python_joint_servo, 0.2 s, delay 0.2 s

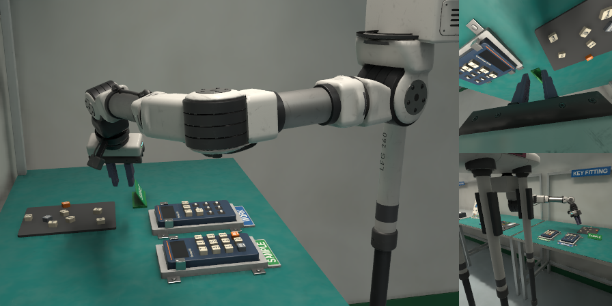R joints -18 89 93 94 -106 -65 40, 672 -360 106, -18 -42 -89, 93 -38 0, 24. Torso joints 655. Base. Camera 844 863 508, -32 -91 -27, -94 33 0
arm.servo_j([-0.309, 1.553, 1.632, 1.646, -1.850, -1.133, 0.693])
arm.gripper.move(0.024)
torso.move(0.655)
base.move(0.000, 0.000, 0.000)

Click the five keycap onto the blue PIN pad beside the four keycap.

arm.servo_j([-0.214, 1.650, 1.724, 1.544, -1.644, -0.941, -0.019])
torso.move(0.649)
